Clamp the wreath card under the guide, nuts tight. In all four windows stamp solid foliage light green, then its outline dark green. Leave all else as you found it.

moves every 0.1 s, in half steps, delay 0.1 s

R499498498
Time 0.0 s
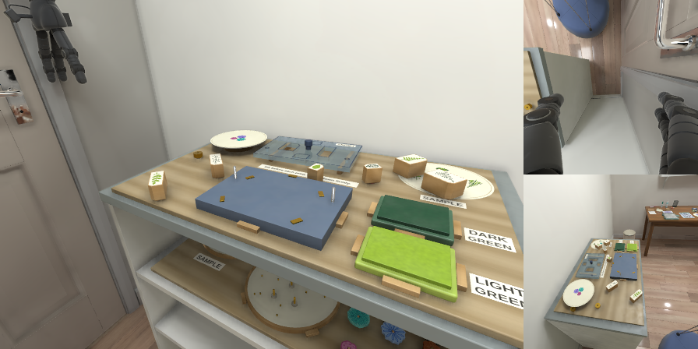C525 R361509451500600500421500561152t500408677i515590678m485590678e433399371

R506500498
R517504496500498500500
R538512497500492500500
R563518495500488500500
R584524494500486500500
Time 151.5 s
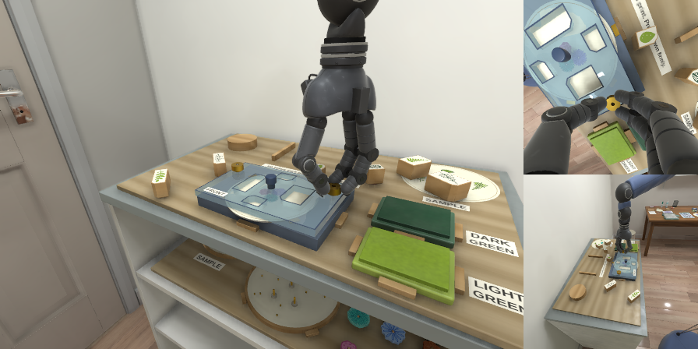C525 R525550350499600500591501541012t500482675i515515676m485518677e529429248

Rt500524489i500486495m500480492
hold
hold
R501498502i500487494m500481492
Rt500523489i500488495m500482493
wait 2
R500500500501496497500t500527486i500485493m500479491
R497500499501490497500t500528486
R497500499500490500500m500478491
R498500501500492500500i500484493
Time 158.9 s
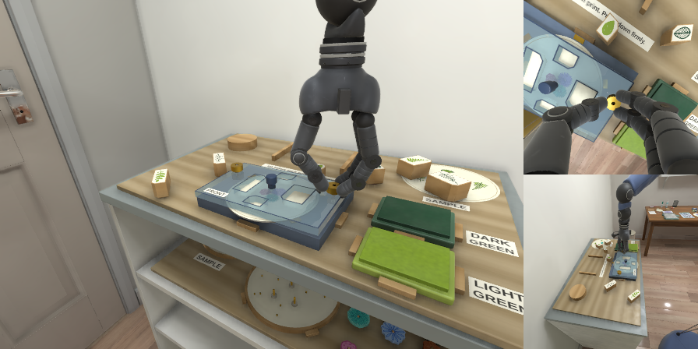C525 R525550350500600500600500490010t500484675i515517676m485516676e530409257

R497496499t500523488i500481492m500484493
R497494499500502500500t500511496i500491497m500493498
R496494500500510500500t500499500i500501500m500501500
R496494500500522500500t500498500i500502500m500502500
R498494501500546500500t500497500i500502500m500502500
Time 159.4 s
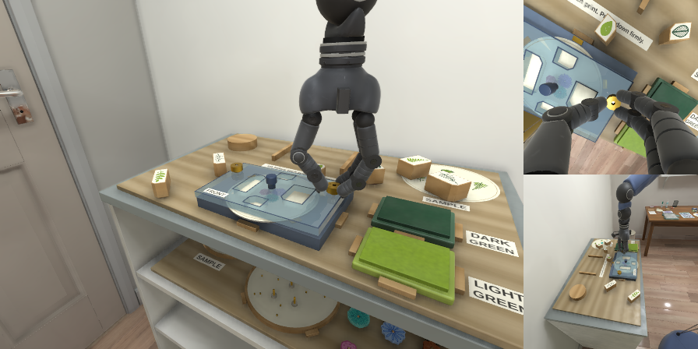C525 R524550351500600500599500485013t500482675i515519677m485518677e530409257

R498496501499570498500t500497500i500503500m500503500e501512502
R498498501499588498500t500493500i500506500m500506500
R498496504500596500500t500492501i500508501
R498498501500598500500t500494501i500505501m500505501e501518494
R500496500500600500500i500502501
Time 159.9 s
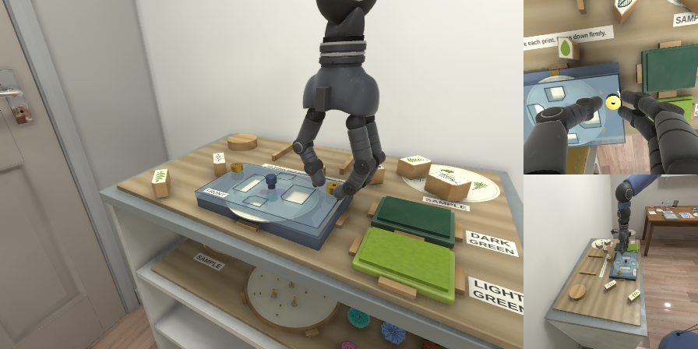C525 R525549351500600500566500425029t500474676i515526677m485524677e530412256

R500496500499600498500
R499498498499600498500
R500496500499600498500m500501500e501516494
R502498499500600500500
R500496500500600500500
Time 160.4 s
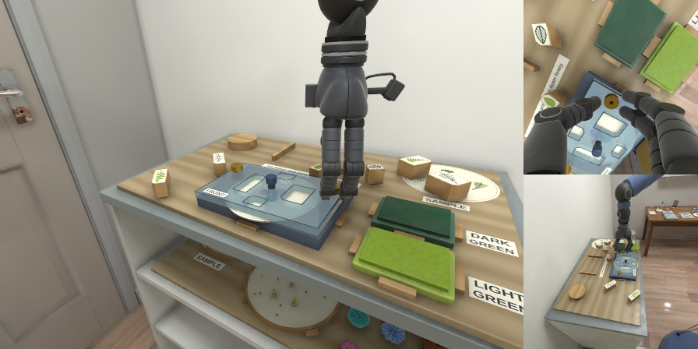C525 R526549351500600500473500404032t500472676i515527678m485526678e530417254

R499498498499600498500e501518494
R498498497499600498500
R499496498499600498500
R498496497500600500500e500514493
R498498497500600500500
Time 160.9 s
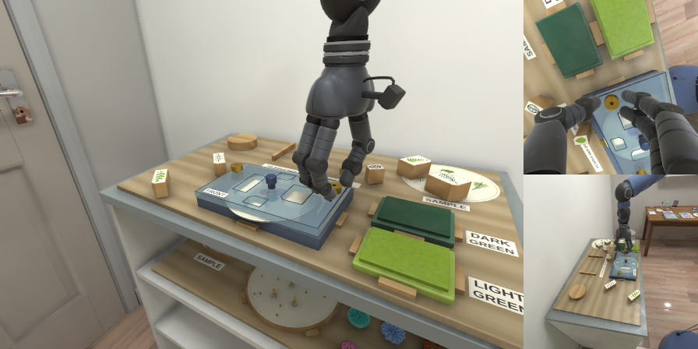C525 R526549351500600500411500454032t500472676i515527678m485527678e530421252

R498496497500600500500
R497498495499600498500e500516496
R496496498499600498500
R494496499499598498500
R496496498500598500500e500514496
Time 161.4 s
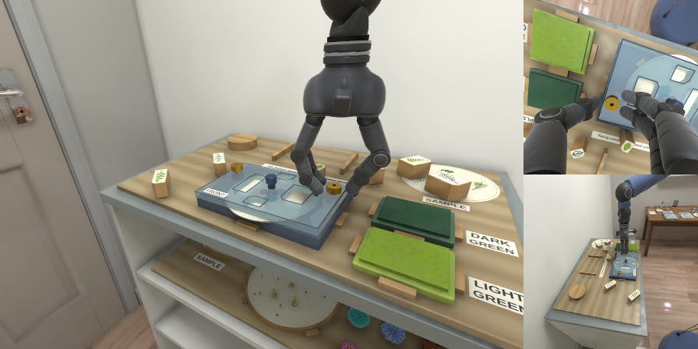C525 R526549350500600500409500542032t500472676i515527678m485527678e530424250

R495498496500600500500
R494496499500600500500
R494498499500600500500e499514498
R494498499499600498500
R494496499499600498500
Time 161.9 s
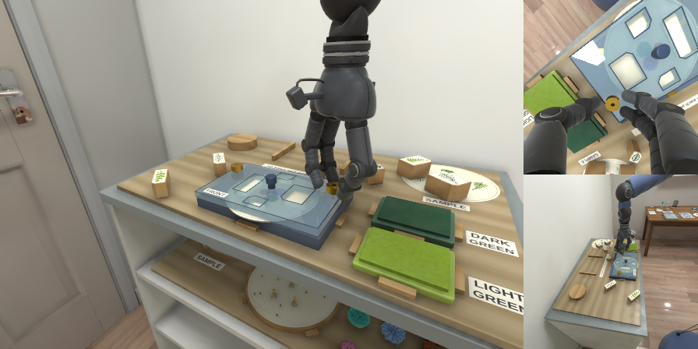C525 R525549349500600500476500597032t500472676i515527678m485527678e530427248

R494496502500600500500e500512496
R494496502500600500500
R496496500500600500500
R496498500499600498500e499512498
R497498502499596498500
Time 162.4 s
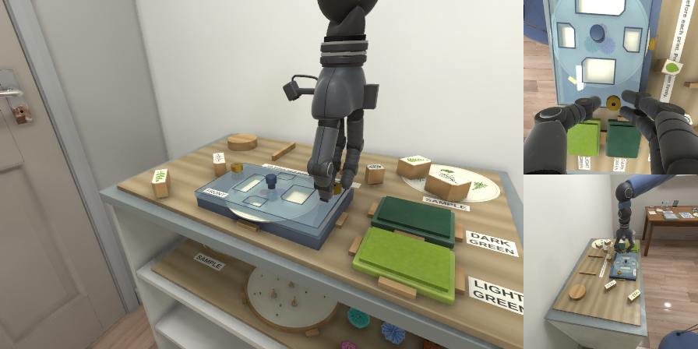C525 R525549350500600500562500579032t500472676i515527678m485527678e529430248

R495496503500590500500
R496498500500570500500
R497498499500536500500
hold
hold
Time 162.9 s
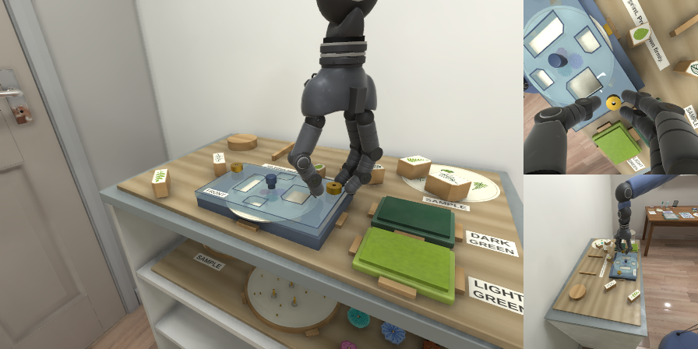C525 R525549350500600500595500531032t500472676i515527678m485527678e529433247

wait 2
Rt500507500i500493500m500492500
R499496503t500504500i500498500m500498500
Rt500511497i500491498m500491498
Rt500504500i500495500m500495500
Rt500503500
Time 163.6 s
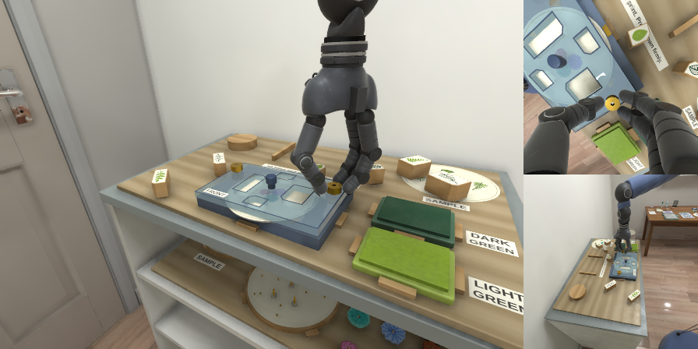C525 R525549351499600500595501532019t500480675i515521677m485521677e529433248

R498496501500498500500t500497501i500497501m500502501
R497498499500488500500t500501500i500499500m500498500e500496504
R497498499500470500500t500513495i500490496m500489496
R497496499500452500500t500524489i500483492m500480492
R497496499502434499500t500521491i500485494m500483493
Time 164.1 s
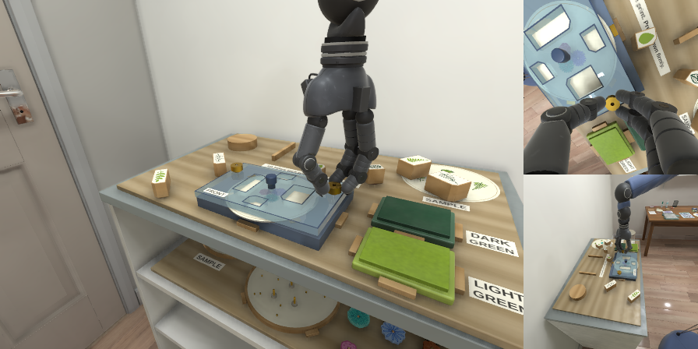C525 R525550350499600500589501545013t500481676i515516677m485518678e529432248

R499496498502420499500t500520491e501488502
R498494497500410500500t500520491i500486495m500484494
R498494497500404500500t500522490i500483493m500483493
R499496498500400500500
R499496498500400500500t500520490i500483493e500490504
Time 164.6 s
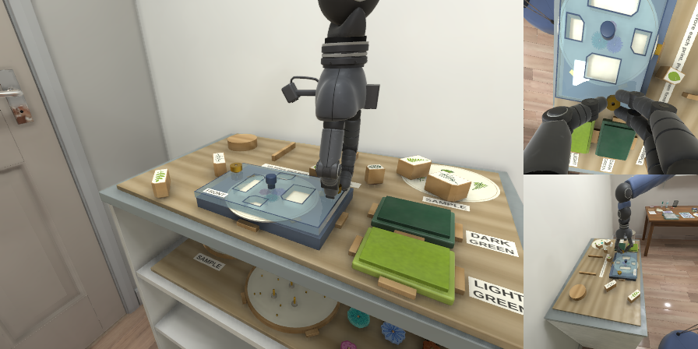C525 R525550350500600500533500594011t500483675i515516677m485517677e529429248

R499494498500402500500t500520491i500484493m500484493
R499494498500402500500t500519491
R500496500500400500500e502490506
R500494500500400500500
R498494501500402500500i500485494
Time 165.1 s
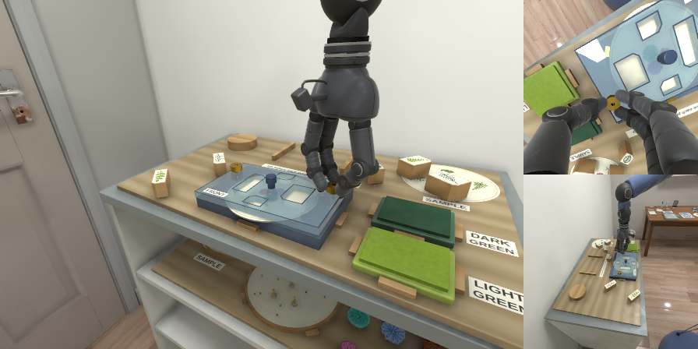C525 R526550350500600500447500585011t500483675i515516677m485517677e530426249

R498494501500402500500e501488509
R498494501500402500500
R498494501500402500500
R498494501501400502500e501486509
R498494501501398502500
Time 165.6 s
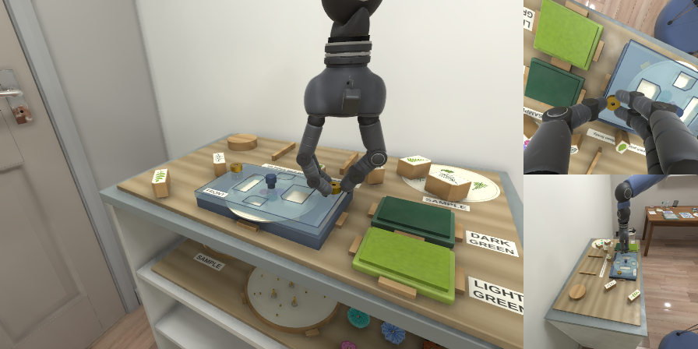C525 R526550351500600500401500514011t500483675i515516677m485517677e530424251

R497494502500398500500
R497496502500398500500
R497494502500396500500e503488508
R497494502503396501500
R496494500503398501500e499486506
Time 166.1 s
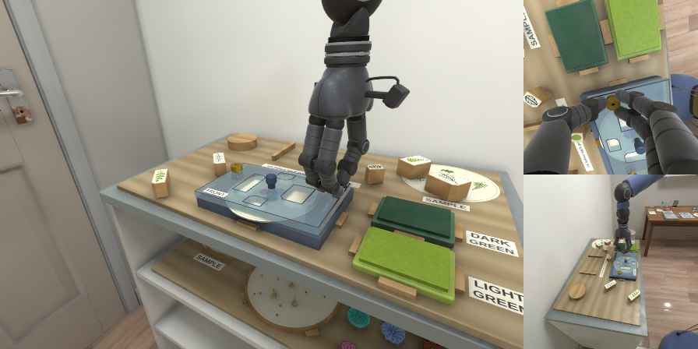C525 R526550351500600499430499429011t500483675i515516677m485517677e530420253

R496494500500398500500
R494494502500396500500
R494494502500396500500e499488510
R494494499500396500500
R494494499500398500500e500482504
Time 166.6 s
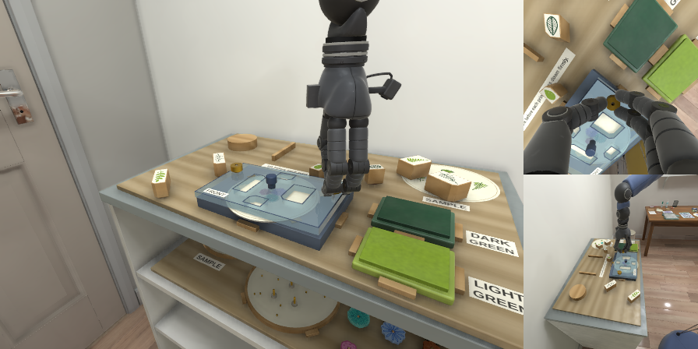C525 R526550352500600500514500401011t500483675i515516677m485517677e530416255

R494494499501396502500
R496494498501396502500
R496498498500398500500e499486510
R496498498500402500500
R494498499500410500500
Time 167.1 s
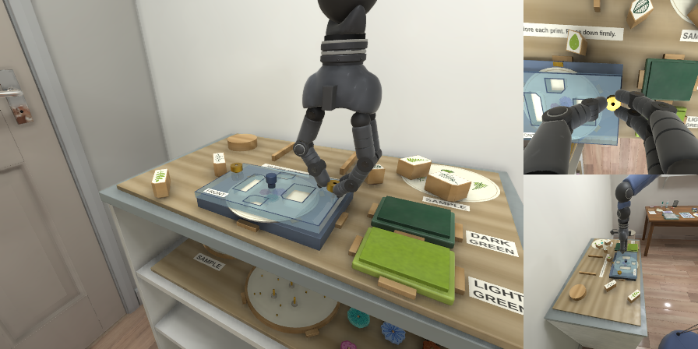C525 R525549351500600500588500452011t500483675i515516677m485517677e530411256

R496498498500434500500
R497498499500468500500
hold
hold
Rt500515493i500488495m500487495
R497496499t500505498i500496499m500496499
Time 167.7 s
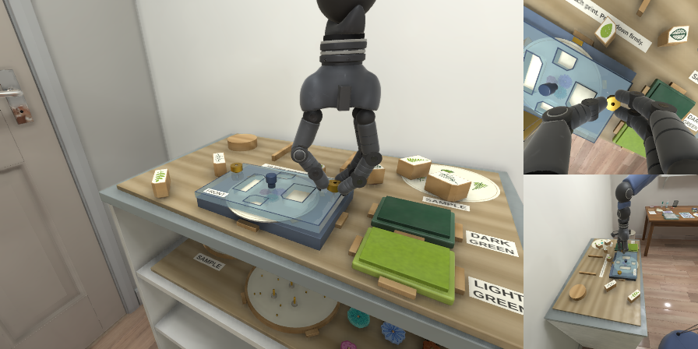C525 R525549351500600500599500488011t500483675i515516677m485517677e530409258

Rt500499500i500501500m500501500
Rt500498500i500502500m500502500
R497496499t500497500i500503500m500503500
R497492499t500497500i500504500m500504500
R497482499t500492500i500509500m500508500e500490496
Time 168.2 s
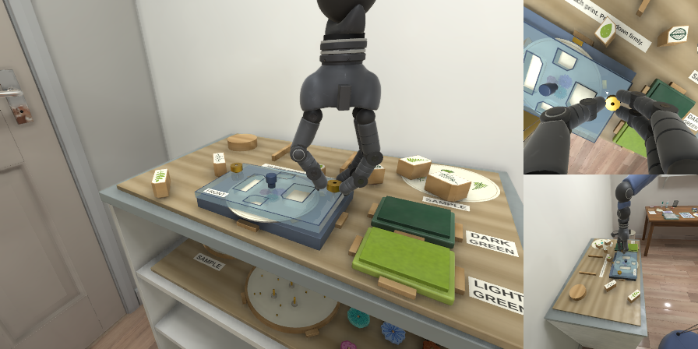C525 R525549351500600500599500488016t500480675i515518677m485519678e530409258

R496472500500502500500t500493501i500508501e499486498
R489462505500516500500i500505501
R481458512500536500500
R470474517500560500500
R462490522500578500500
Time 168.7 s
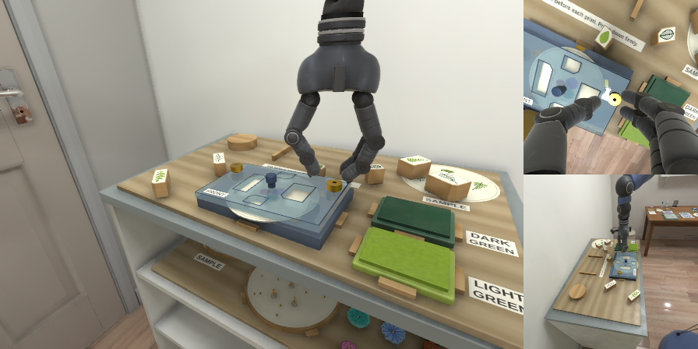C525 R523542352500600500597500476032t500472676i515527678m485527678e529406256

R457498525500586500500e500516526
R458498527500590500500e499512529
R457498525500590500500
R457498525500590500500
R457498525500590500500
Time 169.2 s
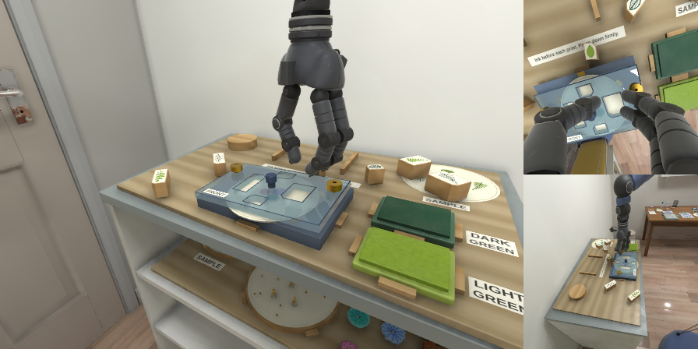C525 R514541359500600500554500416032t500472676i515527678m485527678e530409262

R457498525500592500500e499518529
R457500525500592500500e499514529
R458498527500592500500e497516533
R457500525499590498500e497522533
R457498525500590500500e496522531
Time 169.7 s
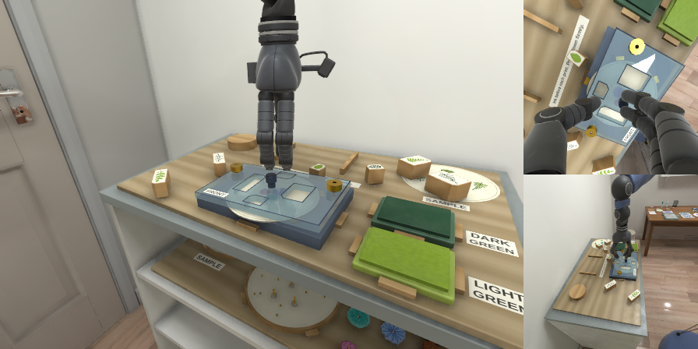C525 R503542365500600500474500403032t500472676i515527678m485527678e529413270

R457498525500590500500
R457498525500592500500
R457498525500592500500
R457500525500590500500e495516534
R458498524500588500500
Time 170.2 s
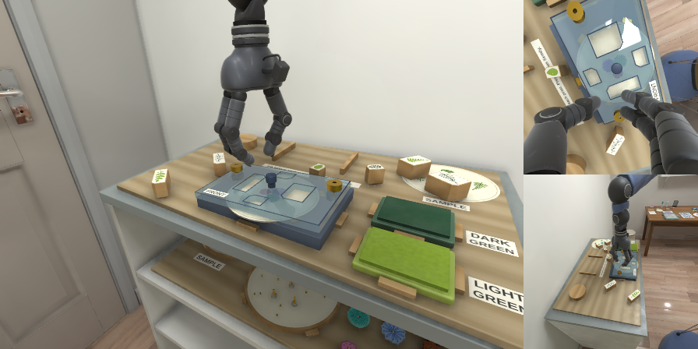C525 R492542373500600500408500461032t500472676i515527678m485527678e528419280

R458500524500584500500
R465506520500574500500
R472510516500560500500e495502529
R482516509500536500500e496488527
R490514504500516500500e498488515
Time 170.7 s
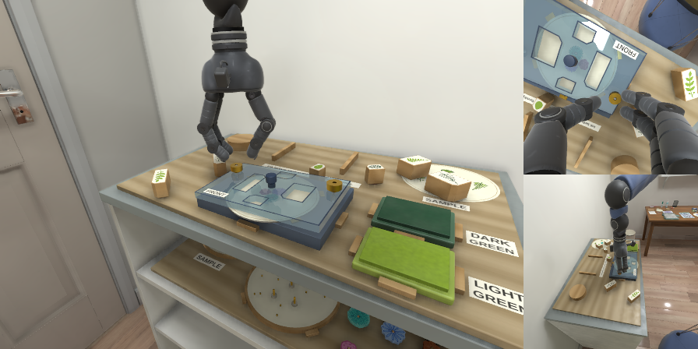C525 R484544378500600500402500521032t500472676i515527678m485527678e527421287

R496506500
hold
hold
hold
hold
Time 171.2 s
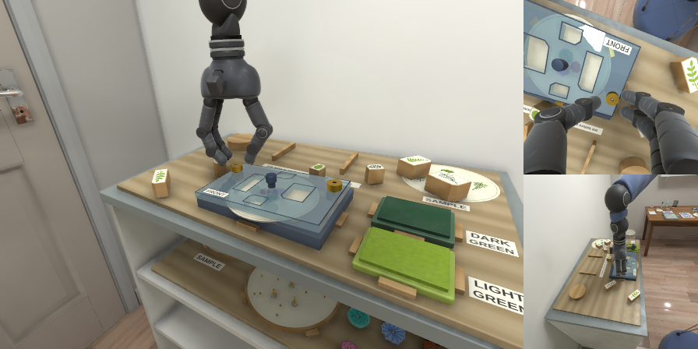C525 R483546379500600500404500528032t500472676i515527678m485527678e526419289

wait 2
R497508499
R496516498
R496520498
R497514499
R497508499
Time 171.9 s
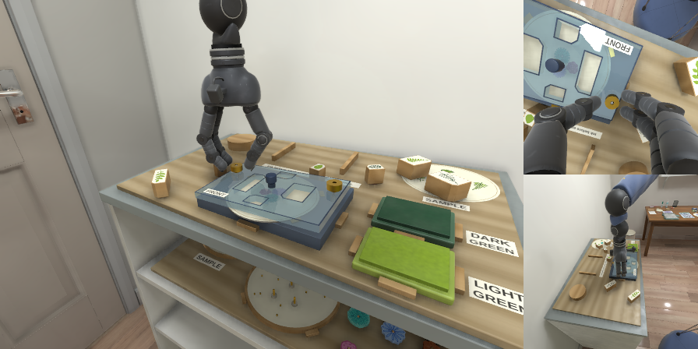C525 R483550379500600500404500528032t500472676i515527678m485527678e526422290

hold
hold
Rt500503500i500496500m500497500
Rt500511500i500488500m500489500
Rt500511500i500488500m500489500
Rt500504500i500495500m500490500
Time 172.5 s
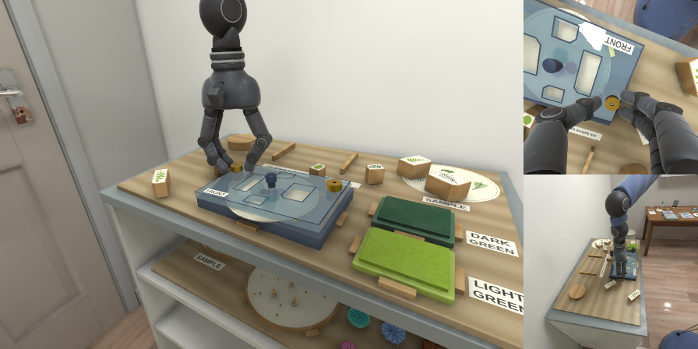C525 R483550379500600500404500528025t500476676i515523678m485524678e526422290

Rm500499500
R497498499500498500500t500511496i500492497m500493497
R497498499500494500500t500521491i500484494m500486494
R497498499500482500500t500519491i500486494
R497496499500468500500t500518492i500487495m500486495
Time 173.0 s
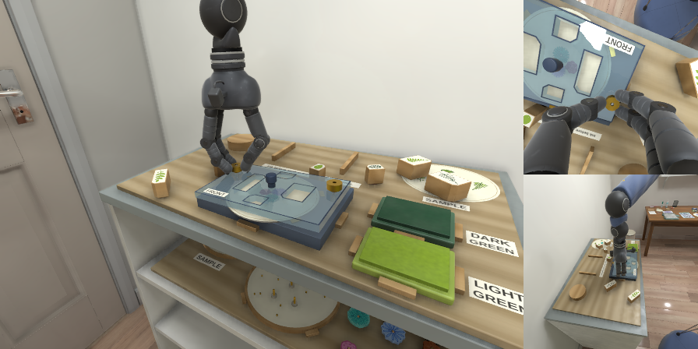C525 R483551379500600500403500526012t500482676i515515678m485518678e526422290

R497496502500454500500t500518492i500486494e498490508
R497496502500446500500t500519492m500485494
R497496502502442499500
R498496501502442499500t500517493i500487495m500487495
R498496501500442500500
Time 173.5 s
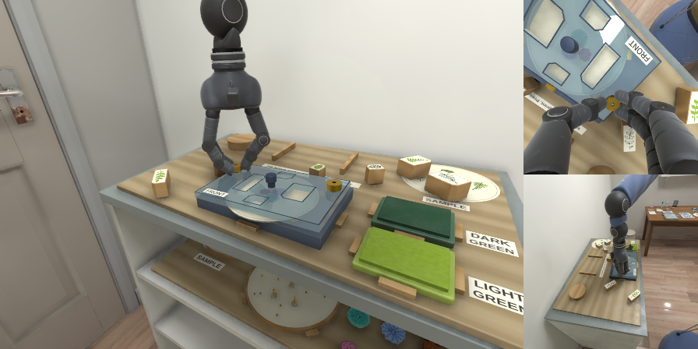C525 R483551379500600500401500486011t500482676i515515677m485518678e526420291

R498496501500444500500e496484509
R497496502500450500500
R497496502500460500500
R497496499500478500500
R497496499t500516493i500488495
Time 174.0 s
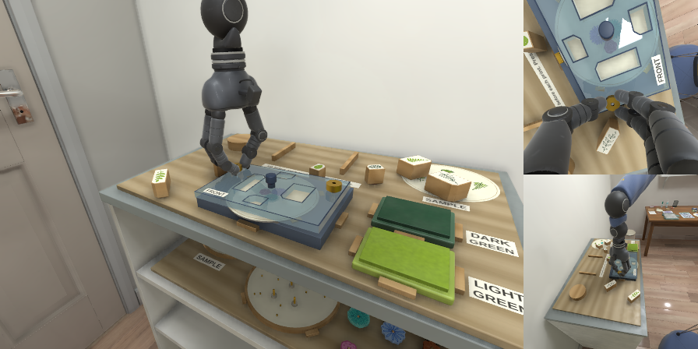C525 R483551379500600500418500443012t500482676i515515678m485518678e526417293

hold
Rt500518492i500486494m500486494
Rt500521491i500484494m500484494
Rt500523490i500483493m500482493
R497496499501502497500
R497496499499518498500
R497496499500538500500t500522490
